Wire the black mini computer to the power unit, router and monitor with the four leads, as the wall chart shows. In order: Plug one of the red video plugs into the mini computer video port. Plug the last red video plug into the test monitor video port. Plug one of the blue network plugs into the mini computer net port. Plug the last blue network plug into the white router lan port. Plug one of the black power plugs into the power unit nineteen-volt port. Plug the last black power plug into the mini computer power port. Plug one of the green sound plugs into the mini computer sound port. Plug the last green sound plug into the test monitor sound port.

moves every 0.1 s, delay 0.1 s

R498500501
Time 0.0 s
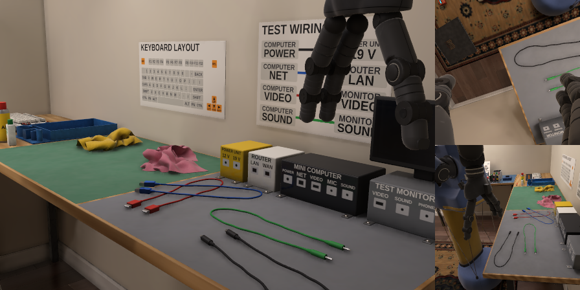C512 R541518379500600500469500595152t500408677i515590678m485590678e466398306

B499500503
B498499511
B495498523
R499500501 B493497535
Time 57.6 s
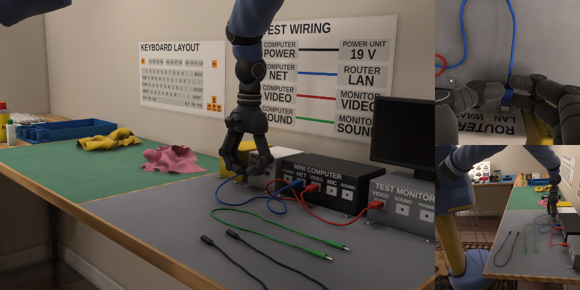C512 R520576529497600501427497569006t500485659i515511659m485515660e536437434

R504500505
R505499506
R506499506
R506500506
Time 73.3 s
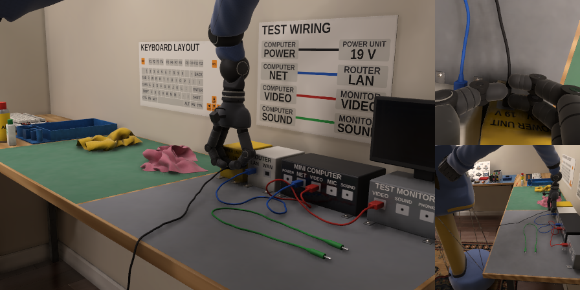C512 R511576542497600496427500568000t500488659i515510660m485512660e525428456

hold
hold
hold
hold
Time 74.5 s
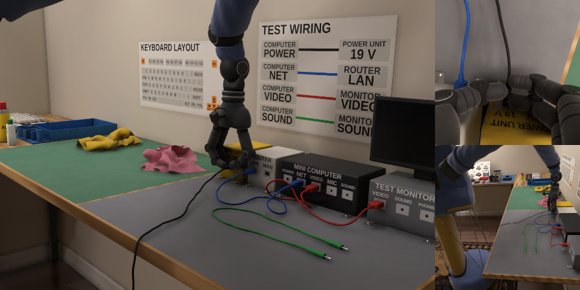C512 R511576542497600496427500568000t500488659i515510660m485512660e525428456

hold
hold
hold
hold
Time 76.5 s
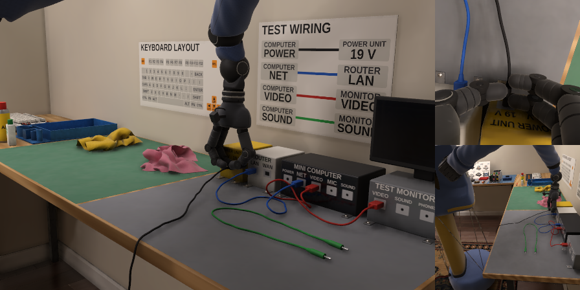C512 R511576542497600496427500568000t500488659i515510660m485512660e525428456

Rt500517488i500485491m500485492
R499500500t500507494i500495495m500494496
Rt500496499i500505499m500503499
R498500499t500492501i500508500m500506500
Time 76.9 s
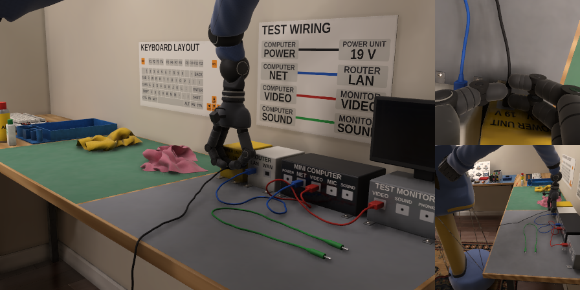C512 R511576542497600496427500568001t500488659i515511660m485512660e525428456

Rt500492501i500508501m500507501
Ri500504501
R498498499t500499500m500502500
R496493497
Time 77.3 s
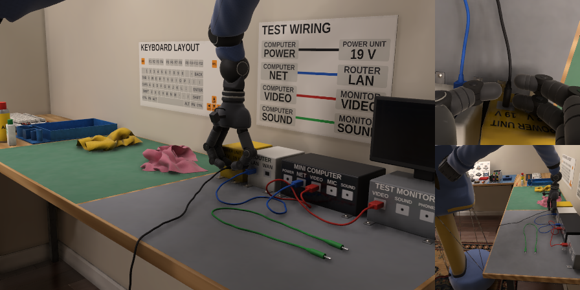C512 R511576542497600496427500568016t500480659i515518660m485518660e525428456

R489478491m500499500
R481463484
R476462478
R475472477
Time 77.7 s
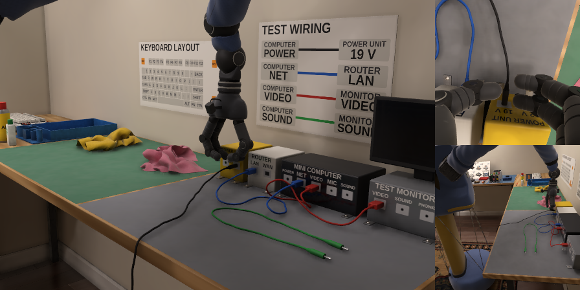C512 R507568539497600496427500568015t500480659i515518660m485518660e525422451

R483487485
hold
R499501500
hold
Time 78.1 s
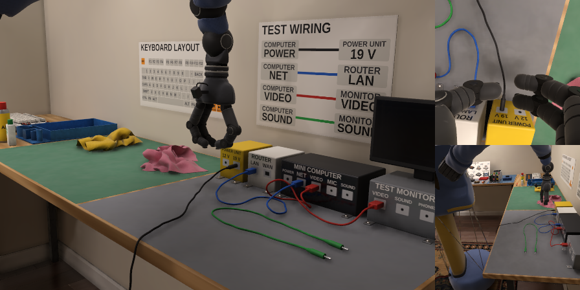C512 R500560533497600497427500568015t500481659i515518660m485518660e524417445

hold
hold
hold
hold
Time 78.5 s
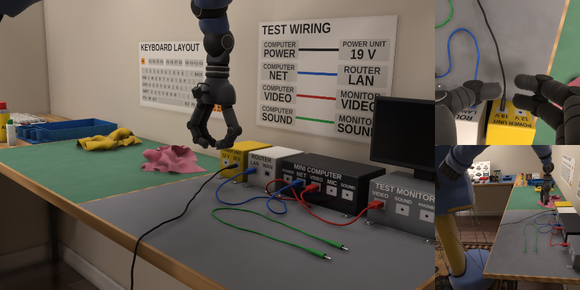C512 R500560533497600496427500568015t500481659i515518660m485518660e524417445

hold
hold
R500500501 B498501500
R501500502 B497501500
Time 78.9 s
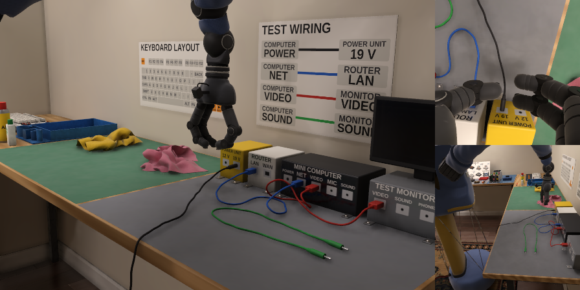C512 R500560533496600496427500568015t500481659i515518660m485518660e524417445

R501500502 B496502500
R503500503 B494502500
R505500505 B493503500
R506499506 B491503500
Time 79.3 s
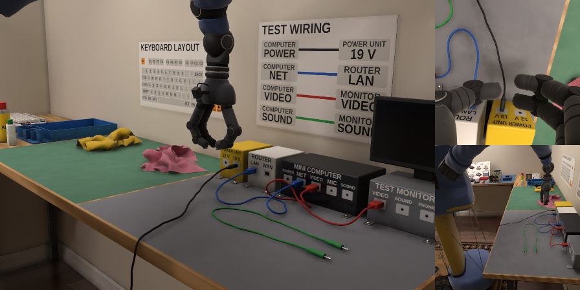C512 R500560533496600496427500568015t500481659i515518660m485518660e522418444

R506500507 B490504500
R506500507 B489504500
R508500508 B488505500
R509500509 B487505500
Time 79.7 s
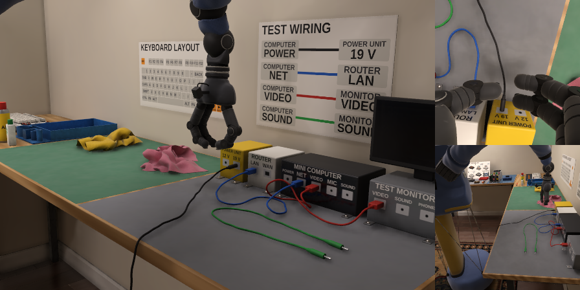C512 R500560533496600496427500568015t500481659i515518660m485518660e519418443

R509500509 B486505500
R510500510 B486505500
R510501510 B485506500
R511501511e501505505 B484506500
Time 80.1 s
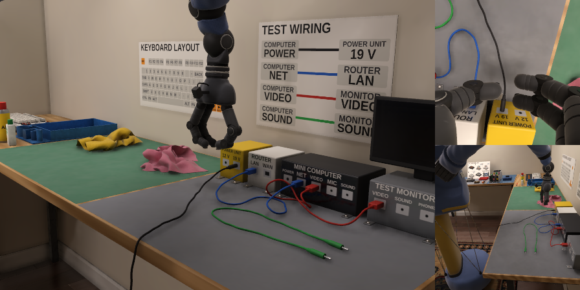C512 R500560533496600496427500568015t500481659i515518660m485518660e514418442

R510500511e501505505 B484506500
R511499511e499502506 B484506500
R511500511 B484506500
R511500511 B484506500
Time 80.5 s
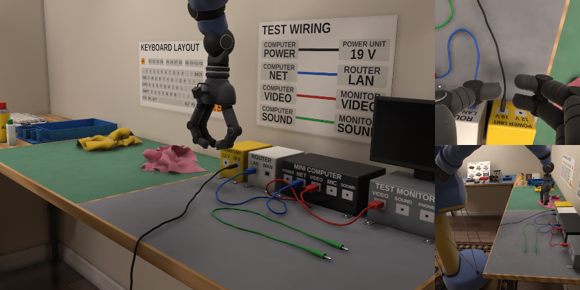C512 R500560533496600496427500568015t500481659i515518660m485518660e508420440

R511500511 B484506500
R511500510 B484506500
R509499509 B485506500
R509500510 B486506500
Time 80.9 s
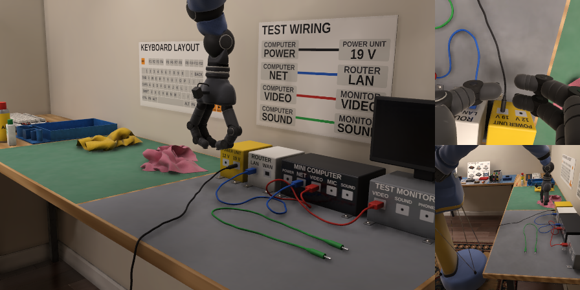C512 R500560533496600496427500568015t500481659i515518660m485518660e502421439

R508500509 B487505500
R508500509 B488505500
R508500507 B489504500
R507500506 B490504499
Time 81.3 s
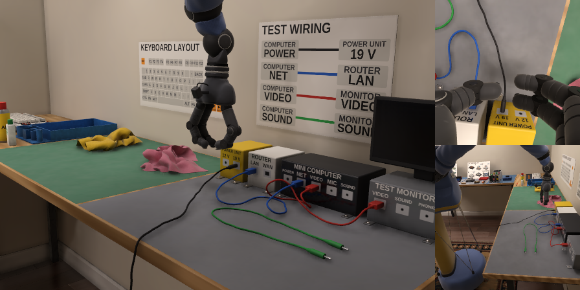C512 R500560533496600496427500568015t500481659i515518660m485518660e496421438

R505500505 B491503500
R504500505 B492503500
R503500505 B493503500
R502500503 B495502500
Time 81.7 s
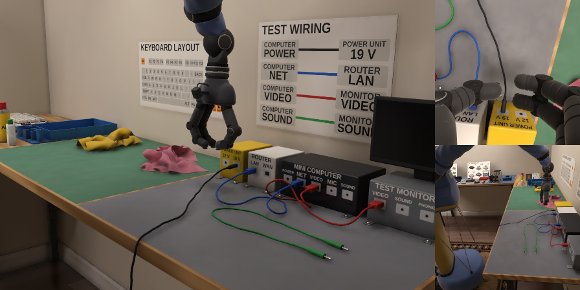C512 R500560532496600496427500568015t500481659i515518660m485518660e493422437

R501500501 B497501500
R501500501
R500500500
hold
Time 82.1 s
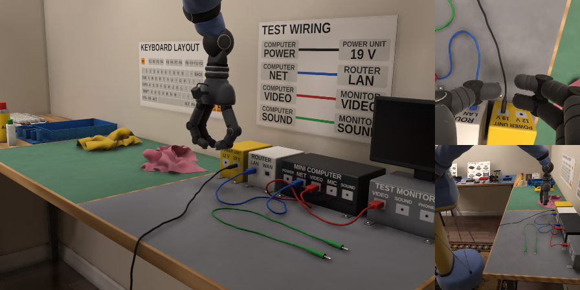C512 R500560532496600496427500568015t500481659i515518660m485518660e491422437

hold
R495501490500499500500t500497500i500502500m500502500
R491503478500498500500
R485505461501496499500t500498500m500502500
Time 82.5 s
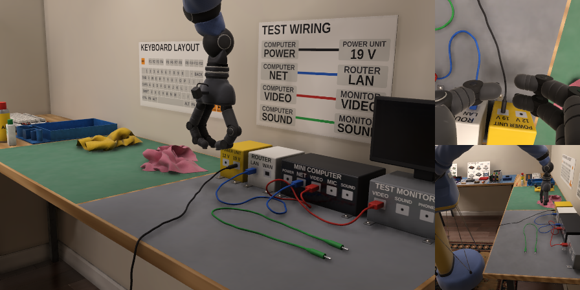C512 R499560531496600496427500568016t500480659i515518660m485518660e492422436

R480506448501494499500
R477507442501494499500
R477508442501494500500
R477508442500494500500
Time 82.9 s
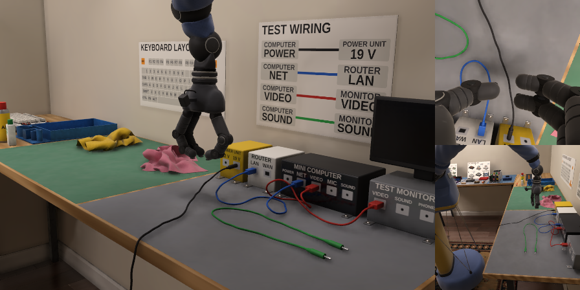C512 R492563512498600498422500562020t500478659i515520660m485520660e497419420

R477508442500493500500e513503453
R477508442500493500500e513505452
R478508442500494500500e512507452
R478508442500494499500e510507452
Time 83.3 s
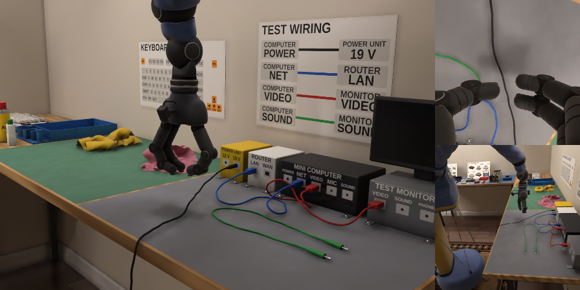C512 R482566488499600499416500555020t500478659i515520660m485520660e502421399

R477508442500494499500
R479508448500494500500
R482507455500495500500
R487505467499497500500
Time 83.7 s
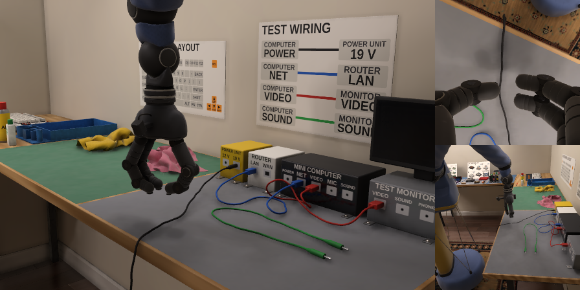C512 R473569464500600501412500547020t500478659i515520660m485520660e505425380

R491503478499498500500
R495502490
hold
R499500500
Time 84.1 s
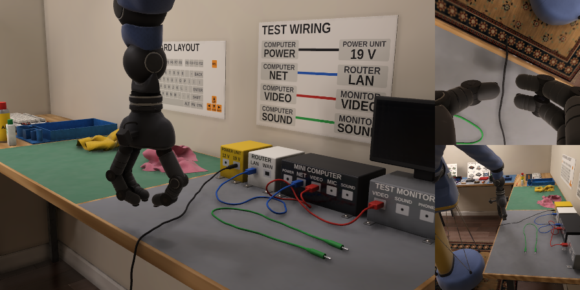C512 R469570454500600501410500544020t500478659i515520660m485520660e506428371

hold
R499501499
R500510497500502500500
R501521495500504500500
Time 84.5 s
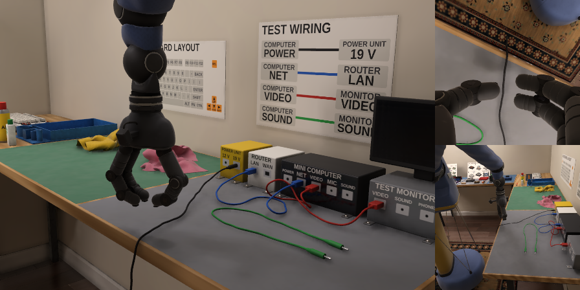C512 R469571454500600500410500544020t500478659i515520660m485520660e506428372

R502530495500504500500
R501532496500503500500t500501500
R500526497t500504499i500498499m500498499
R499517499t500503500i500498500m500497500
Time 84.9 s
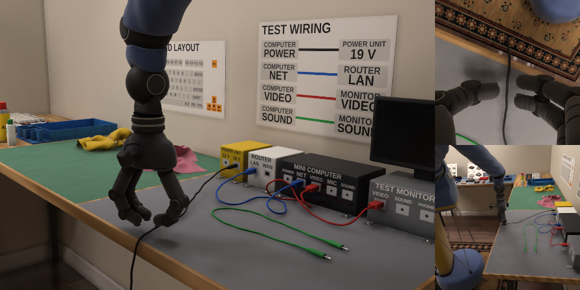C512 R470581453500600500413500548019t500478659i515520660m485520660e509433375

R499507499t500503499i500497499m500497499
R499502499t500505497i500495498m500495498
Rt500500499i500499500m500499500
Rt500501501i500497501m500497501
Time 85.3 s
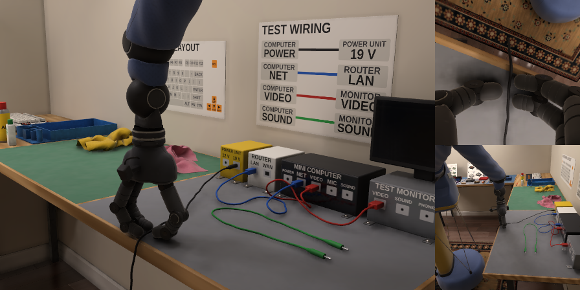C512 R470586452500600500413500549012t500483657i515517659m485517659e510435376

Rt500502502i500497501m500497501
Ri500496500m500496500
Rt500504500i500495500m500495500
Rt500504500i500495500m500495500
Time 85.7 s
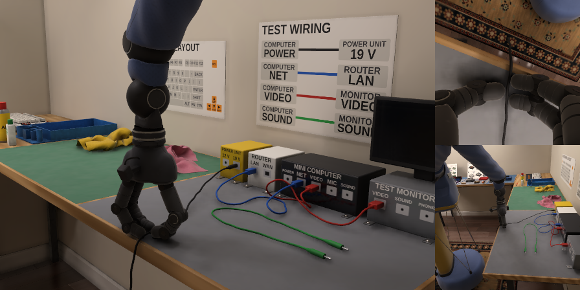C512 R470586452500600500413500549005t500485658i515513660m485513660e510435376

Rt500504500i500495500m500495500
Rt500504500i500495500m500495500
Rt500504500i500495500m500495500
Rt500500499i500494500m500494500
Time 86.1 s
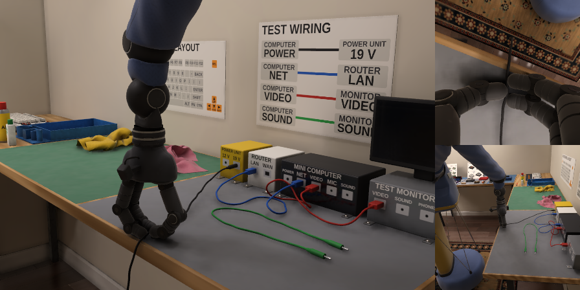C512 R470586452500600500413500549000t500488659i515509661m485509661e510435376

Rt500501499i500497499m500497499
Rt500505497i500496497m500496497
Rt500509495i500494496m500494496
Rt500511494i500492495m500492495
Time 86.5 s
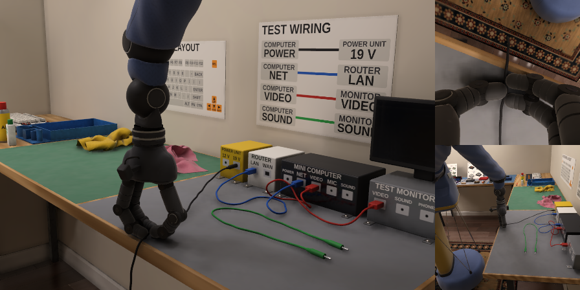C512 R470586452500600500413500549000t500488659i515507660m485507661e510435376

hold
hold
hold
R498500500
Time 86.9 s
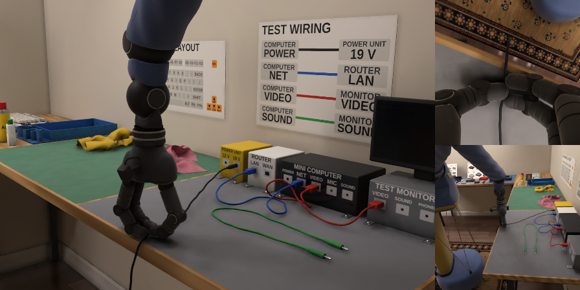C512 R470586452500600500413500549000t500490659i515507660m485506660e510435376

R498500501
hold
hold
hold
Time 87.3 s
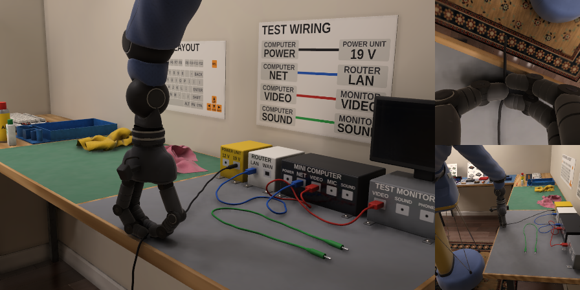C512 R470586453500600500413500549000t500490659i515507660m485506660e510435377

hold
hold
hold
hold
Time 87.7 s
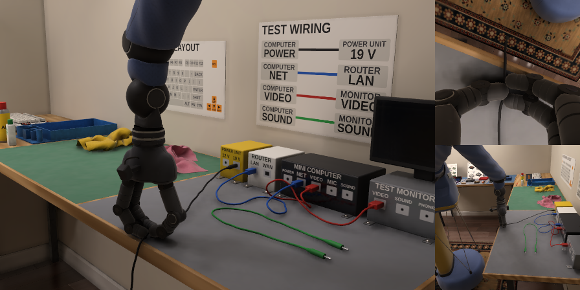C512 R470586453500600500413500549000t500490659i515507660m485506660e510435377

hold
hold
hold
hold
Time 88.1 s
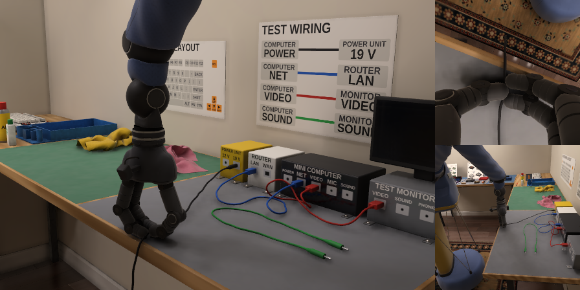C512 R470586453500600500413500549000t500490659i515507660m485505660e510435377

hold
hold
hold
hold
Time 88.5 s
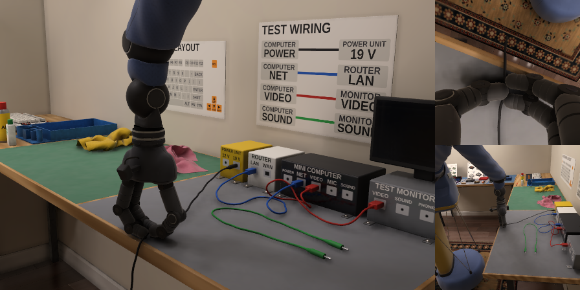C512 R470586453500600500413500549000t500490659i515507660m485505660e510435377

hold
hold
hold
hold
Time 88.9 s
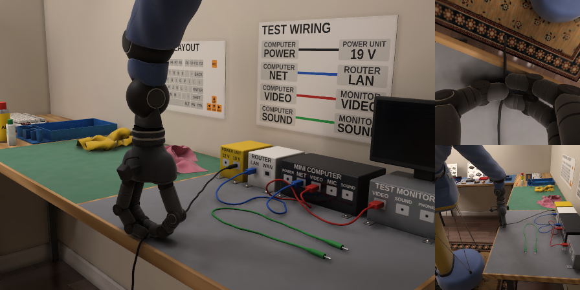C512 R470586453500600500413500549000t500490659i515507660m485505660e510435377

hold
hold
hold
hold
